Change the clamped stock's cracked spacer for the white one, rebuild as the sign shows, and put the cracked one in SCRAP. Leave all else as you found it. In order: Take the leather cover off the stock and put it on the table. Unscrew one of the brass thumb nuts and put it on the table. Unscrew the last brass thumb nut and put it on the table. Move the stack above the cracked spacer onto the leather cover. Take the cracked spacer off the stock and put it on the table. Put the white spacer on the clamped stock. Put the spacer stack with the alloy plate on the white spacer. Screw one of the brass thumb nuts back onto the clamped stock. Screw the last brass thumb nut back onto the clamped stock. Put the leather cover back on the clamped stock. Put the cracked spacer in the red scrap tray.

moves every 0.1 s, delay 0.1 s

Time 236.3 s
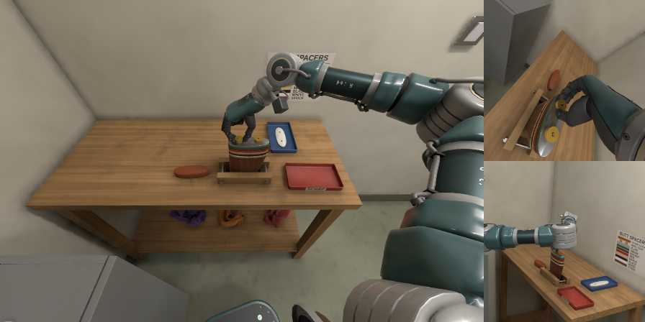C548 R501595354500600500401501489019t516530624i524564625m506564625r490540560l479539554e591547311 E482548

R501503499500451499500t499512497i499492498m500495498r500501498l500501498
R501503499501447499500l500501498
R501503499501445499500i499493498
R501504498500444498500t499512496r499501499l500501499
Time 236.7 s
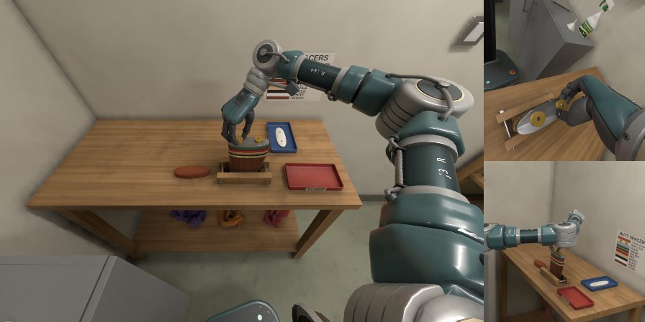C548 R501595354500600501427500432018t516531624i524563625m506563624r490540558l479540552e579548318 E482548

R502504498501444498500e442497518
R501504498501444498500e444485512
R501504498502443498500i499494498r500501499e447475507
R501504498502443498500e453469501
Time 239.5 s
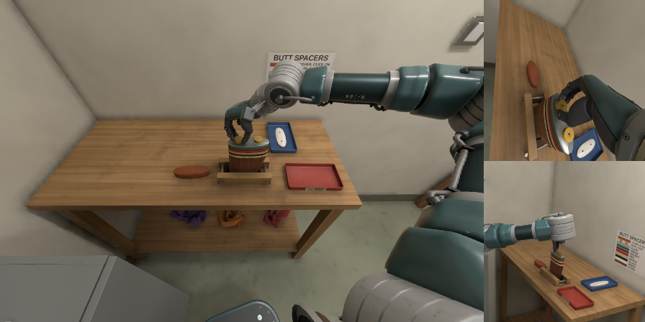C548 R501595354500600501421499561020t514529624i524563625m506564625r490543556l478541551e597536304 E482548

R501499499500511500500t500498500i500503500m500503500
R501500499500520501500t500495500i500506500m500505500r500499501l500499501e487488506
R501501498499527501500t501496500r500499502l501498503
R501500498499530500500t501497500r500498506l501498505
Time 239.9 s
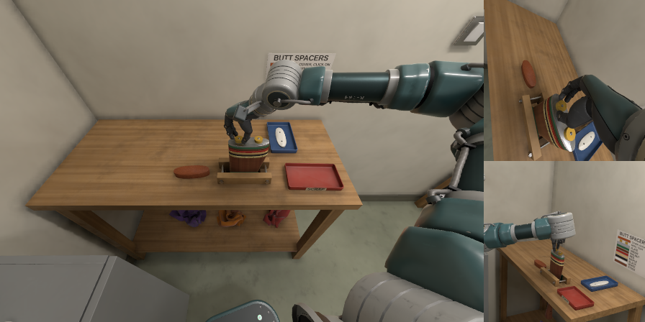C548 R501595354500600500431500573026t513526624i524567625m506568625r490543556l478541551e596533304 E482548

R501501498499535500500r500499504
R501501499499540501500
R501502499499545501500r500500502l500500502e458482520
R501502499499550501500
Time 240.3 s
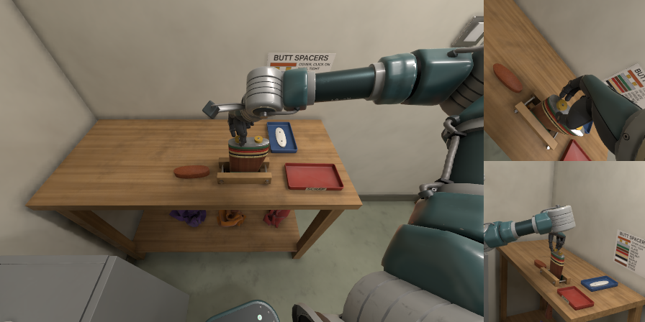C548 R501595354500600500476500597032t514523624i524570625m506571625r490541561l479539556e589528308 E482548

R500501500499553501500r500500502l500500502
R501502499499555501500r500500502l500500502e441489519
R502502499499556500500r500500502
R502502499499556500500r500500502
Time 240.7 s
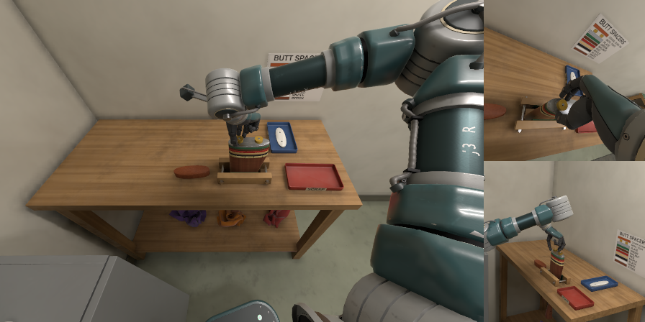C548 R502595354499600501549500587032t514523624i524570625m506571625r490541563l478539558e570522315 E482548

R501502499498556501500r500500502
R502502499498556501500
R502502498498556501500e460507508
R502502498499556501500t501500501e464503504
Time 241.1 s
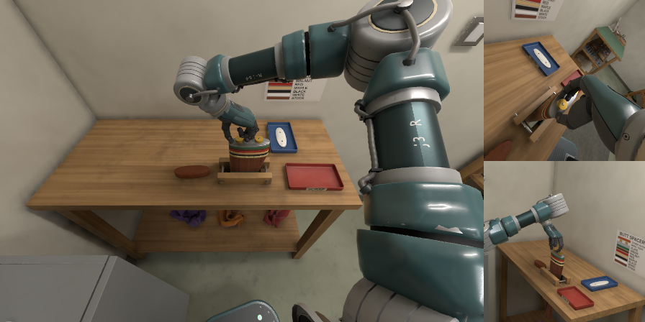C548 R502595354500600501597500523032t514523624i524570625m506571625r490541566l478539559e553524319 E482548

R502502499499556501500m501500501
R502503499499556501500i500501501
R503503500499556501500
R503503499500556501500m500501501e499516506
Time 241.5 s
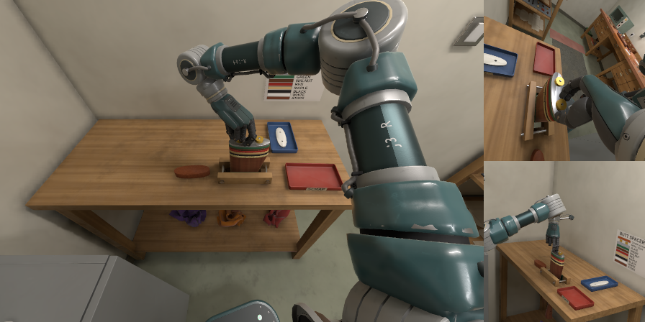C548 R502594354501600500577500436032t515523625i524570625m507570625r490541566l478539559e546527322 E482548

R502503499500556502500i500502501
R502503499500556502500
R502503499500556502500i500503501
R502503499500556502500i500504500m500500499
